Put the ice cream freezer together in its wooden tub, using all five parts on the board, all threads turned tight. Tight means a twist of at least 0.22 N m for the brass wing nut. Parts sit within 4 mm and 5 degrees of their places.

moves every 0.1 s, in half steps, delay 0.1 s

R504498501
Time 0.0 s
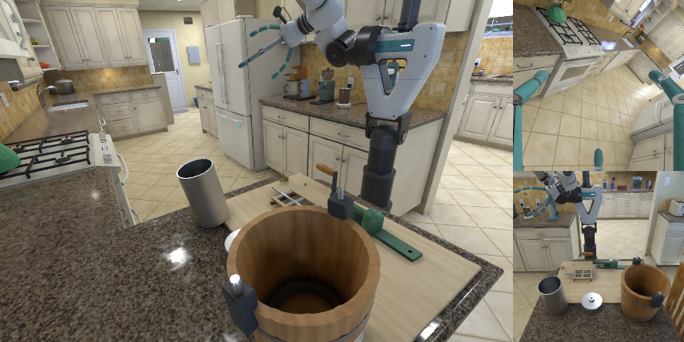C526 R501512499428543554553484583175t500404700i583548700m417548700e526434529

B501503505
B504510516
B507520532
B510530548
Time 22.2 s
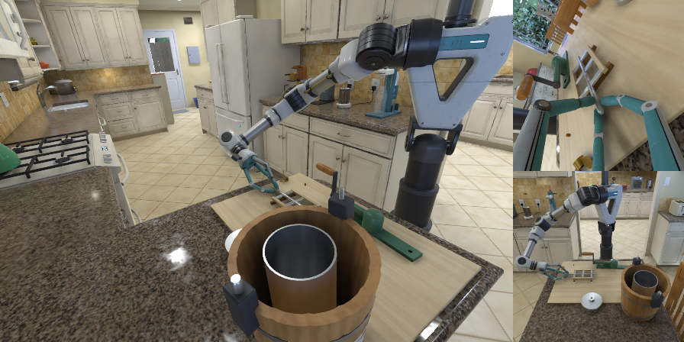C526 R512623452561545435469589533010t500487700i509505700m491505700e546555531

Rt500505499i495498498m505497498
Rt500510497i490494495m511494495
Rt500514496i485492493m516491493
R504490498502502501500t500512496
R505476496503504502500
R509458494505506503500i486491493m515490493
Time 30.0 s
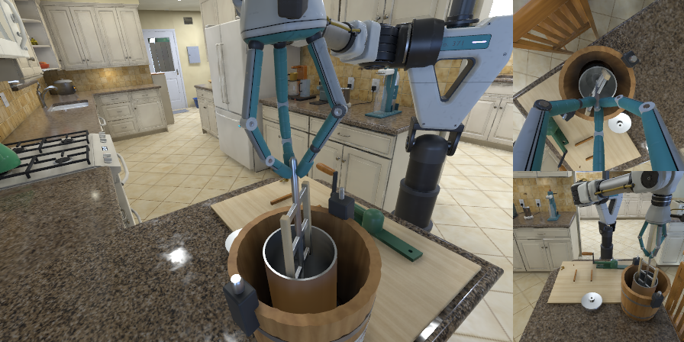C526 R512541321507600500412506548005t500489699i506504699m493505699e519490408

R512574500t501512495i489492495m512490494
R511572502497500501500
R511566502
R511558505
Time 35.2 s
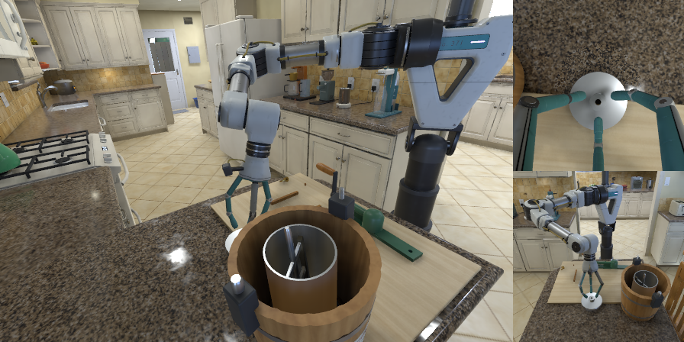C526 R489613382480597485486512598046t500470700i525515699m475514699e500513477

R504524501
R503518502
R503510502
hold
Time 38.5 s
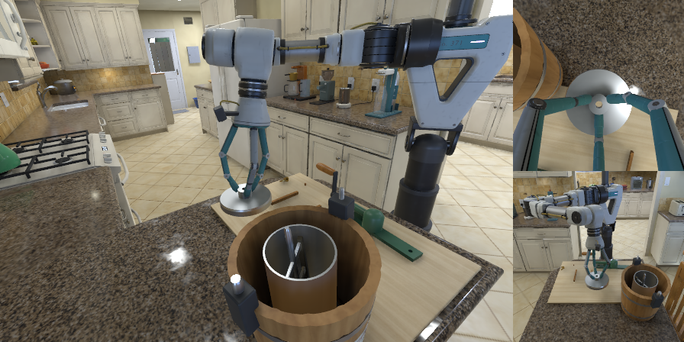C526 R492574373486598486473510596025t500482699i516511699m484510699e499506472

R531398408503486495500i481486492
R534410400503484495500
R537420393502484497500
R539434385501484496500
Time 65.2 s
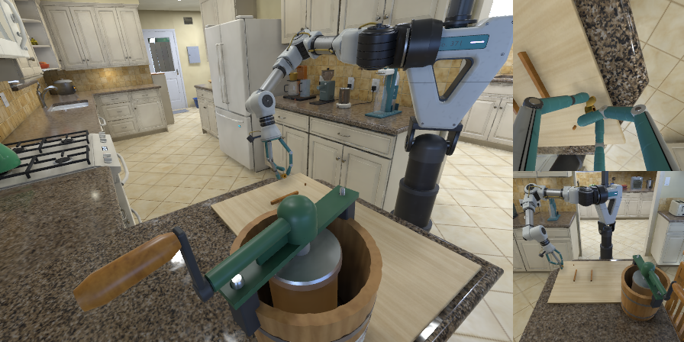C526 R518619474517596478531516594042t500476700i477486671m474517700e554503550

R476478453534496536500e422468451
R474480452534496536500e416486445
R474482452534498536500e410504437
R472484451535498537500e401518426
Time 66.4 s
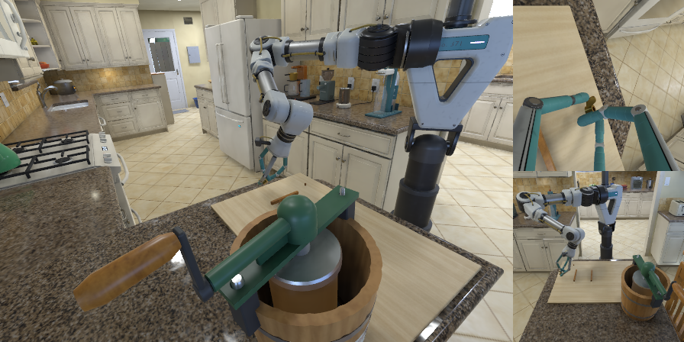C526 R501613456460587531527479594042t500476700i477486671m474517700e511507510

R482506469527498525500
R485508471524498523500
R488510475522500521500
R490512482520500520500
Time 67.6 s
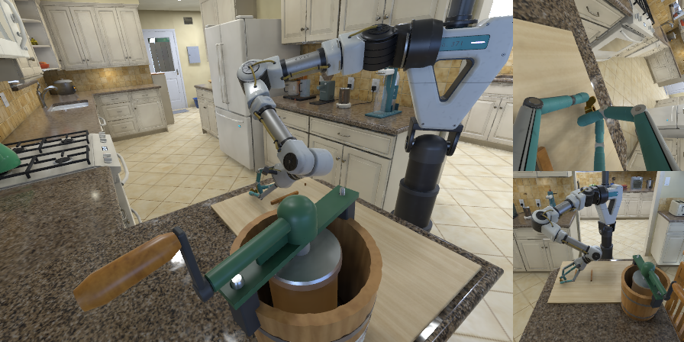C526 R493618448437555555536458583042t500476700i477486671m474517700e501526470

R502512501
R502508501
hold
hold
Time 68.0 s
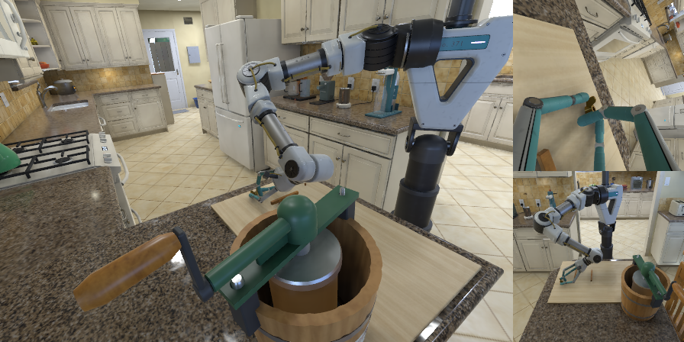C526 R493620448436553556537457583042t500476700i477486671m474517700e501528467

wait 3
R505496503
R504496505
hold
hold
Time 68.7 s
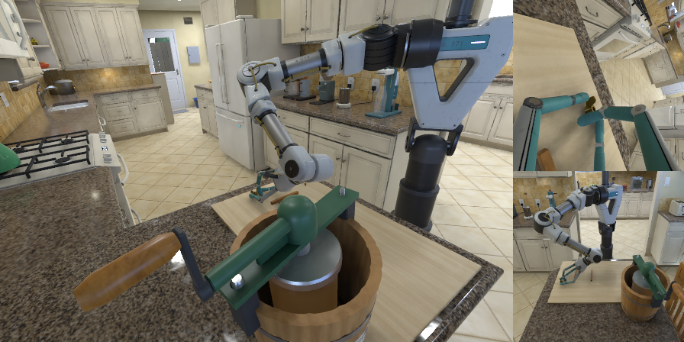C526 R493620448436553556537457583042t500476700i477486671m474517700e501528467

R503498502
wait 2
Rt500502500m502498500
Rt500499500m500500501
Ri501500500m499500500
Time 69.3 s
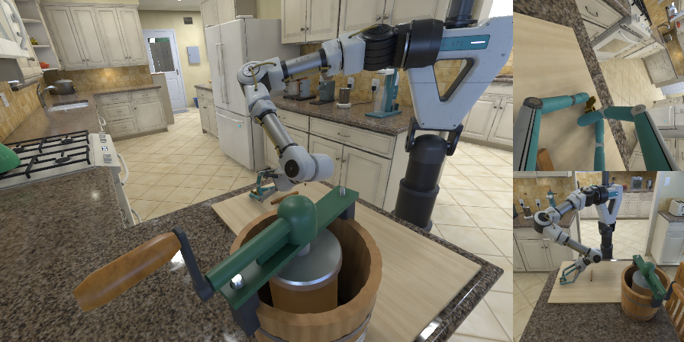C526 R493620449436553556537457583043t500476700i477486671m474518701e501528467

Rt500498500i502501501m499500500
Rt500498500m498501499
Rt500497500i505503503m498501499
Rt500493500i527516518m494503499
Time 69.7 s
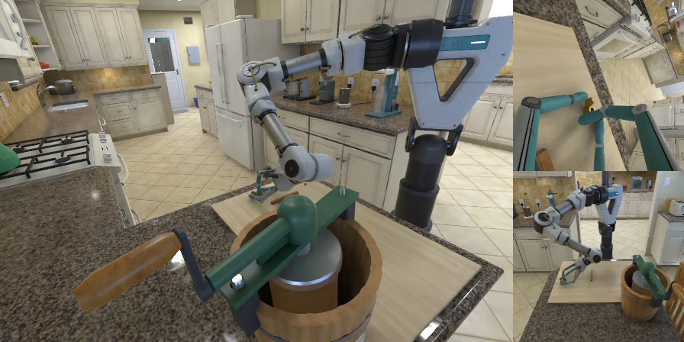C526 R493620449436553556537457583044t500473700i479487672m472518701e501528467

Rt500490500i540524523m492503500
Rt500494500i538522519m495501500
Ri524514509m499499500
Ri512507504m502498500
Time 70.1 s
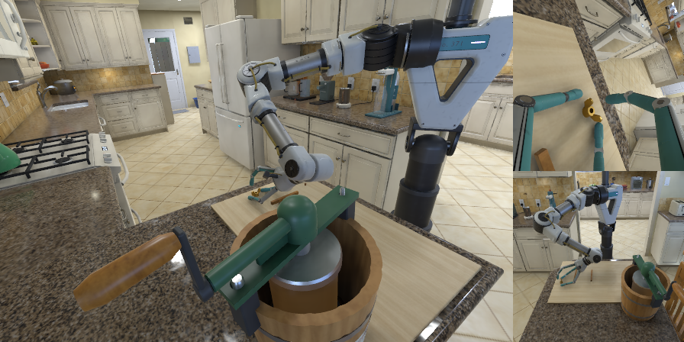C526 R493620449436553556537457583052t500464700i517510695m465521700e501528467

Ri506504502m503498500
R506490499i504502501
R510476495498500499500m502499499
R513464492493500493500
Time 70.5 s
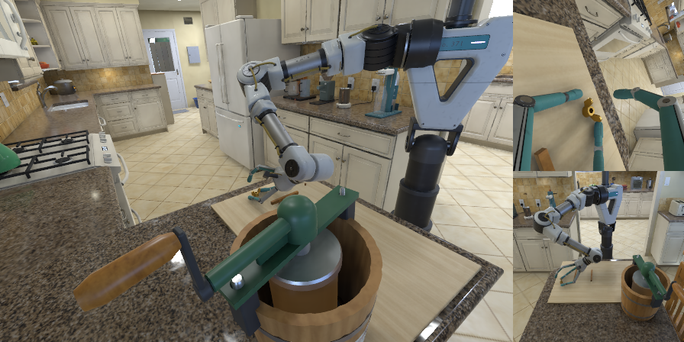C526 R493620448436553556537457583059t500464700i530517699m468519700e501527467

R512462493487500484500i501501500
R508464498478500476500
R506466499474500471500
R503466502471500467500
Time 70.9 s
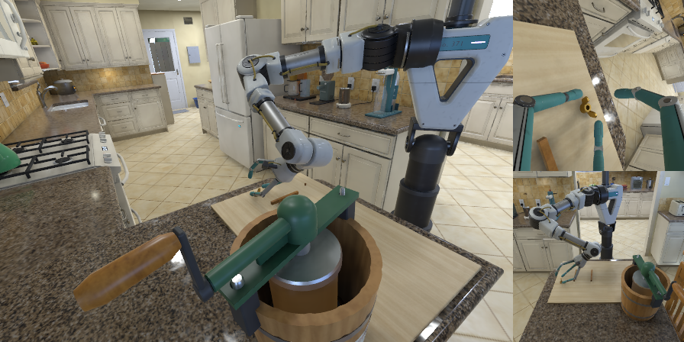C526 R495615447442563551533461586059t500464700i531518699m469518699e501523474

R503466502470500466500
R501466503470500466500
R499468504470500466500
R497470508470500466500
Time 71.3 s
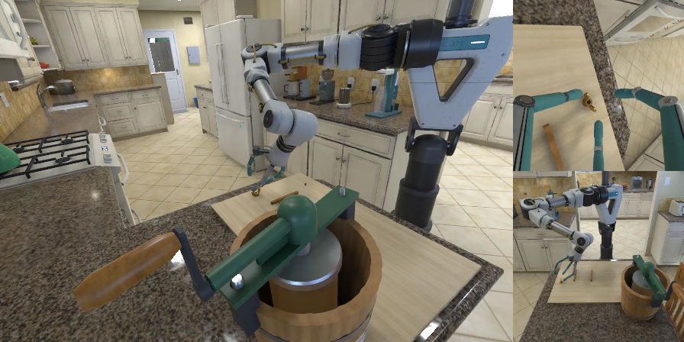C526 R496611446456581538526470592059t500464700i531518699m469518699e504514493

R494476513468500465500
R489482517469500468500
R486490517469500468500
R486498517470500469500
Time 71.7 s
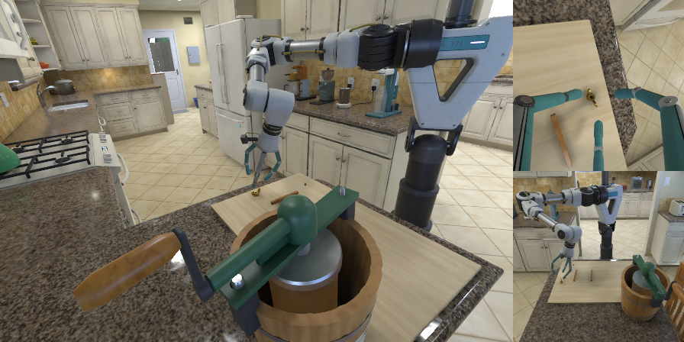C526 R496608447472593525521481596059t500464700i531518699m469518699e512507511

R488504514472500470500e549490568
R490506512476500475500
R495506508478500479500
R496508507483500482500
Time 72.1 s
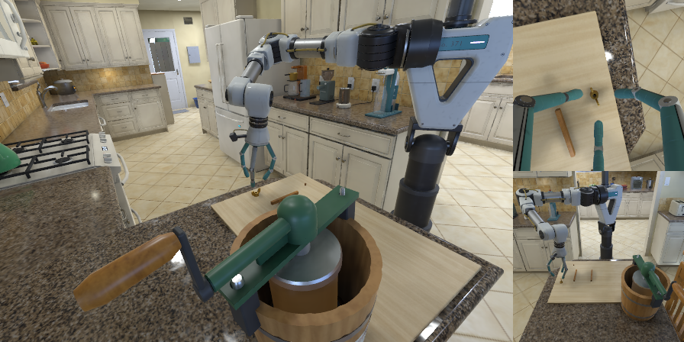C526 R495610449491599508519494598059t500464700i531518699m469518699e520504523

R498508503487500484500
R499504502490500489500
R502502501
R504500501497500498500
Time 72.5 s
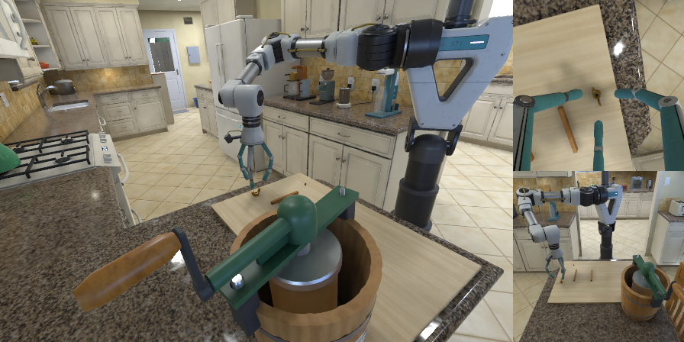C526 R494611449499600501519499598059t500464700i531518699m469518699e522504526

R504498501
hold
hold
R503508499500510500500t500506499i495497500m504497500
R504522498498518499500t500512499i491494500m509494500
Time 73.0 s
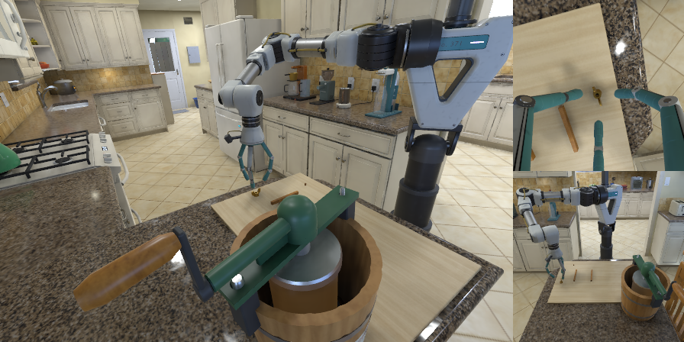C526 R494611449500600500519500598059t500464700i531518699m469518699e523504527

R504536498498524499500t500511500i490494500m510494500
R502542497498520499500t500503499i495497499m505498499
R502542497500514500500t500500501i499500500m501500500
R503538499t500502500i498499500m502499500
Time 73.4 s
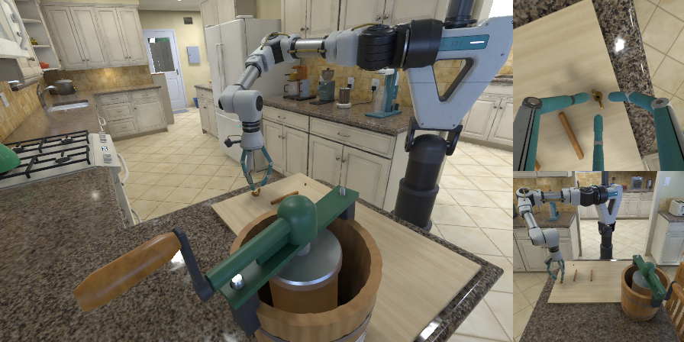C526 R495616449501600499529501596036t500476699i521512699m478512699e522504525

R503532499t500507499i493496499m507496499
R503524499t500501500i499500500m500499500
R503514499m499501501
Ri503502501
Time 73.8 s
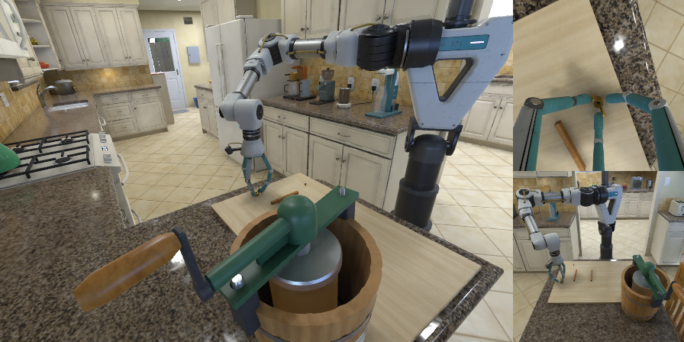C526 R495622448501600499532501595028t500479699i517510699m482510698e519505522

R503500499
hold
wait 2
Rt500503500i498498500m503498500
Rt500505500i496497500m505497500
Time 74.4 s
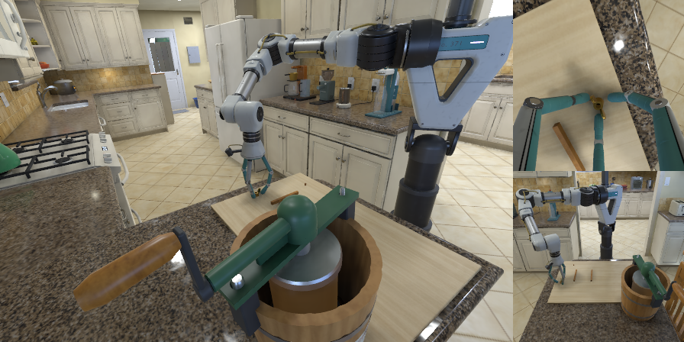C526 R495624448501600499532501595034t500477700i520512699m480512700e519505522

Rt500505500i496497500m505497500
Rt500505500i496498500m505497500
Rt500505500i496498500m505497500
Rt500505500i496498500m505497500
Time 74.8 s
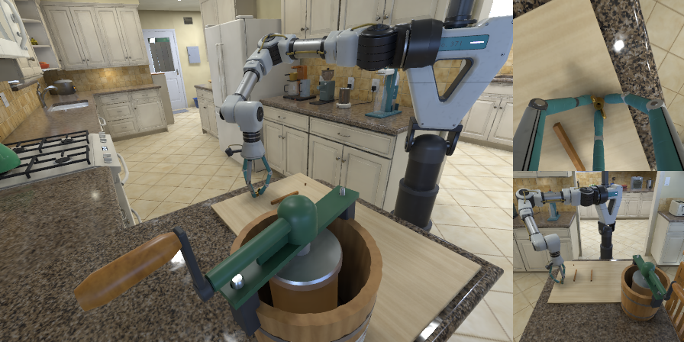C526 R495624448501600499532501595020t500484700i515509699m487508700e519505522

Rt500505500i496498500m505497500
Rt500505500i496498500m505497500
Rt500502499i497499499m503498499
Rt500505497i492495496m508495496
Rt500509496i487492494m513492494
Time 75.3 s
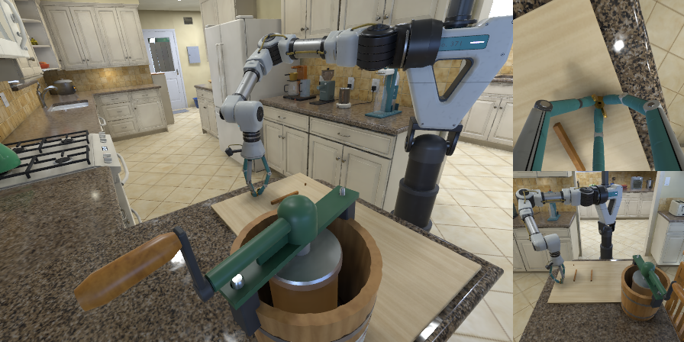C526 R495623448500600499532501595013t500488700i513507700m490506701e519505522

Rt500511496i485492494m515492493
R503494499m514493494
R503480499t500510497e506502509
R504460498e512500515
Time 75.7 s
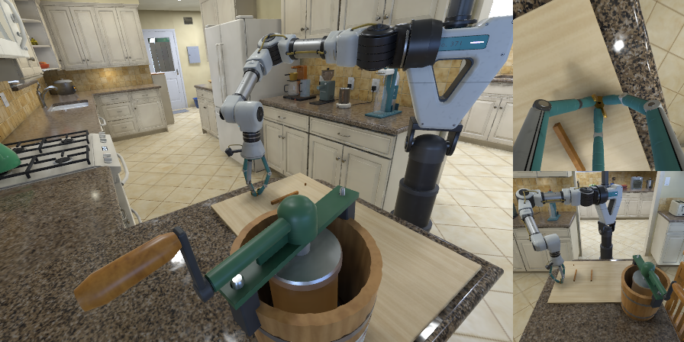C526 R495624448501600499532501595011t500489699i512507699m491505699e519505522

R508436488500494500500e513502516
R512416474501488498500
R520404451502482497500
R527400429502478497500
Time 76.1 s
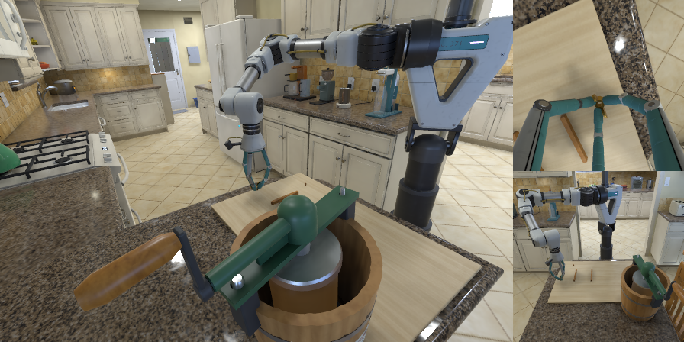C526 R495615447501600499530501596011t500489699i512507699m491505699e521505524

R532404411502478497500
R536410401502478497500
R536414397502478497500
R539418396501478498500
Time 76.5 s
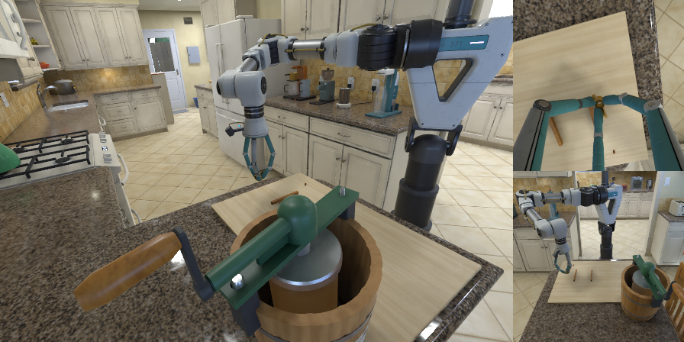C526 R500599434502600500518499598011t500489699i512507699m491505699e516506518

R539420392501480498500t500509497i486491494m514494494
R541422393501480498500
R540424390501480496500
R540428390501480496500
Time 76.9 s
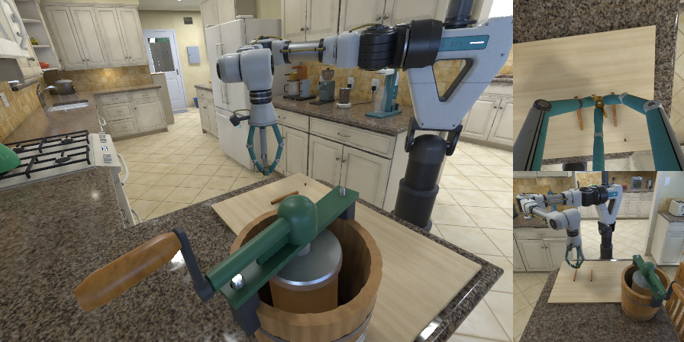C526 R506586416503600501505498600011t500489699i512506699m491505699e508508503

R543430390501480496500
R542430389501480498500
R543432387501480498500
R544434385499480497500
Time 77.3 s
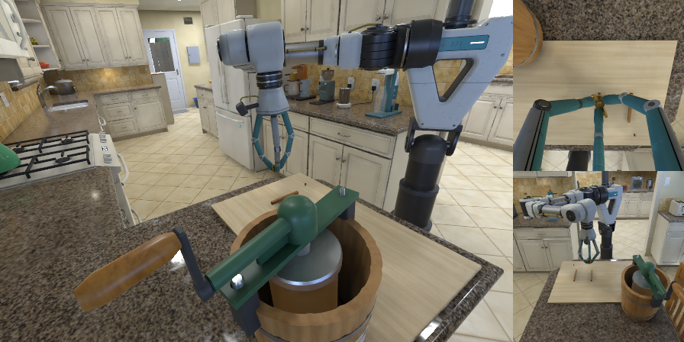C526 R512575400506600502495498600011t500489699i512506699m491505699e501510483

R545436386499480497500
R545436386499480497500
R544438385499480497500i485493495
R545442384499478497500
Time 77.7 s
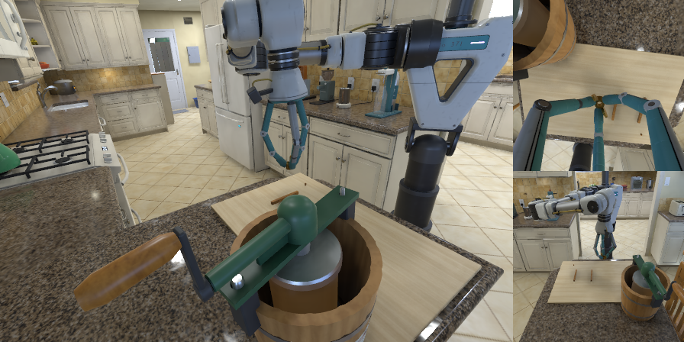C526 R520563378507600504482498598011t500489699i512506699m491505699e499509460

R545444384499478497500
R545448386499478497500e527454386
R544456392498480499500
R540464402498482499500
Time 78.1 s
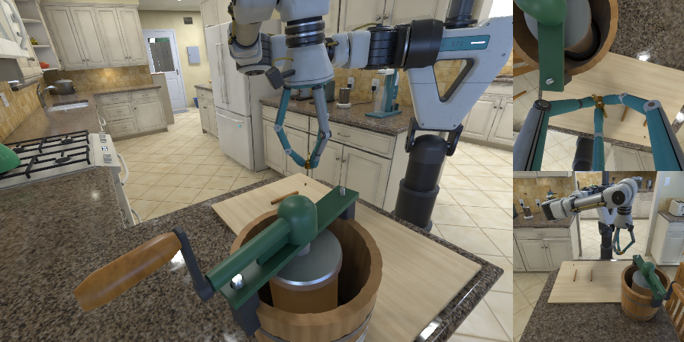C526 R526555361509600505471498596011t500489699i512507699m491505699e502506438

R537480414498482499500i484492494m514494495
R531492430499484497500
R523510453498488499500
R515522477498492499500
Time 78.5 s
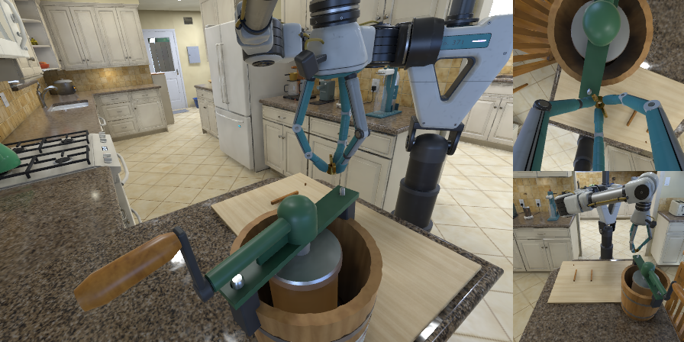C526 R533550343509599506459498591011t500489699i512507699m491506699e508500422

R509520494
hold
R503502502
hold
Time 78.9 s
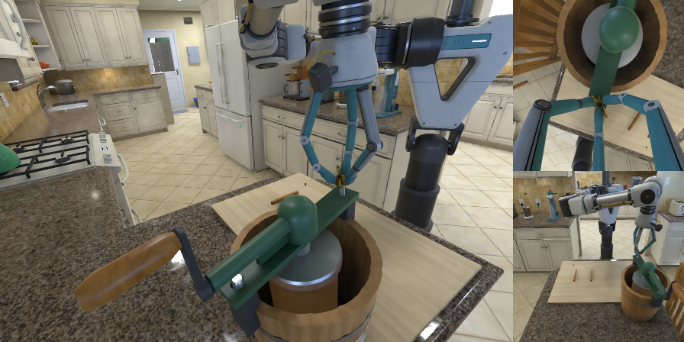C526 R535553340510599506456499590011t500489699i512507699m491506699e509502420

hold
hold
R505500503
R508502503
R509506504
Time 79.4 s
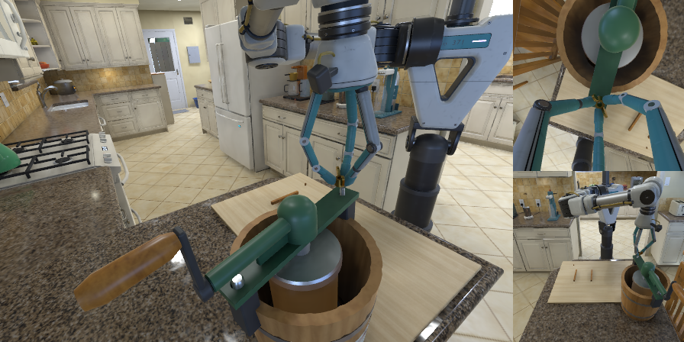C526 R535554340510599506456499590011t500489699i512507699m491506699e509502420

R509506504
R508508503
R506508502
R506510502
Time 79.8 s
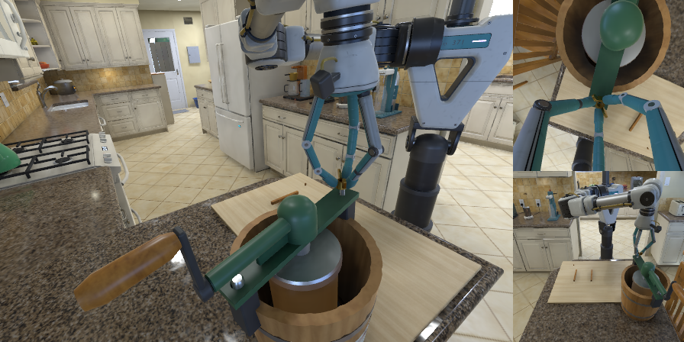C526 R536555340510599506456499590011t500489699i512507699m491506699e509503420

R505510503
R505508503
hold
hold
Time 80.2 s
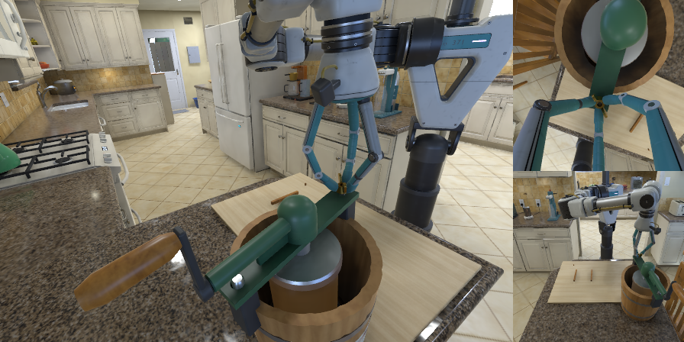C526 R536557340510599506456499590011t500489699i512507699m491506699e509504421

hold
R503496499501514503500
R501496498502534504500
R501496498506570506500
R499496497510604507500
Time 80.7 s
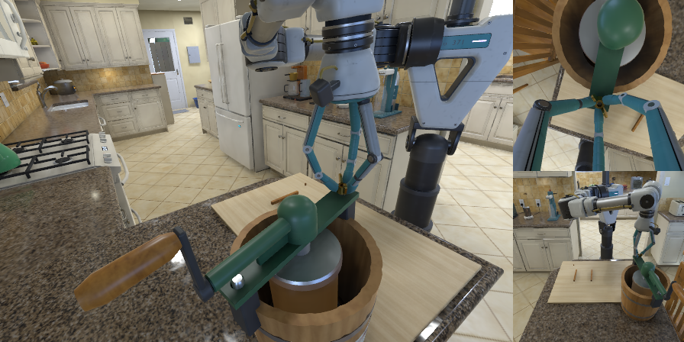C526 R536557340509599506462498593011t500489699i512507699m491506700e509504420

R499496497512630508500
R499496497513640509500
R498496499513644509500t501508498e499488504
R498496499513644509500
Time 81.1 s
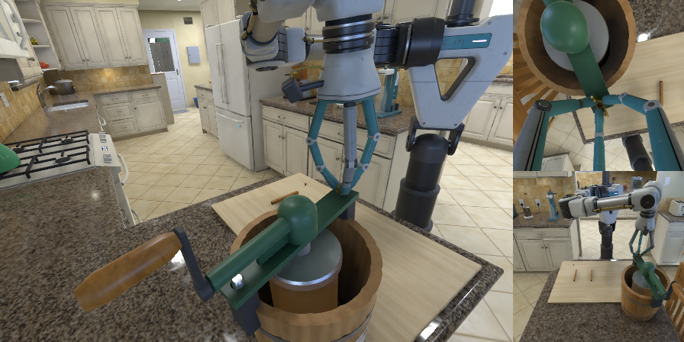C526 R536557340509599506516492598011t500490699i512507699m491507700e509504420

R498496499513644509500
R498496499513644509500
R497496501513644509500i484493494m514491494
R499496502513644509500
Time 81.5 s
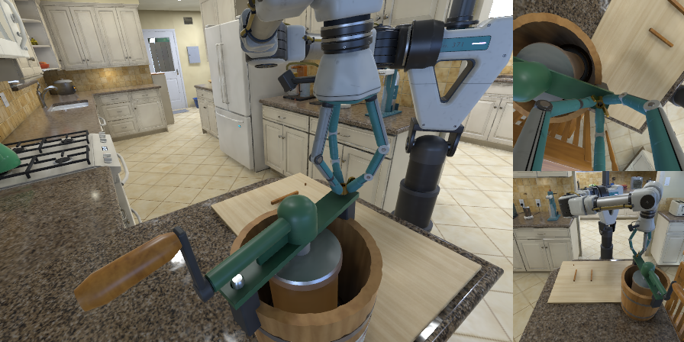C526 R536557339509599506589489545011t500490699i513507700m492507700e509502420

R499496502513642509500
R501496503513634509500
R501496503510598507500t501507497i482494493m512491494
R502496501505554503500
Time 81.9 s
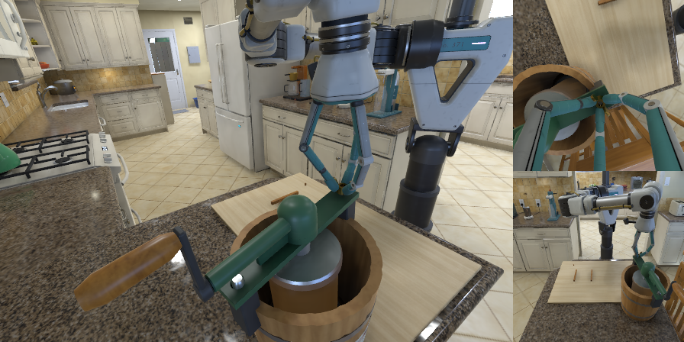C526 R535558340510599506594493465011t500490699i514506700m493507699e509501421

R502496501
hold
Rt501508497i481495493
hold
